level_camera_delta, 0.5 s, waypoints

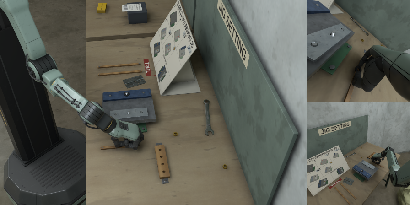R -105 1218 991, 0 100 0, 99 0 13, 10, tips 22 35 129, 24 76 130, 8 51 82, -13 49 73. Base. Camera 1223, 0 70 72, 100 0 0

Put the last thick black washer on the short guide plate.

R500465500500500500490t500503499i500497499m500502495r500502496 B500500500
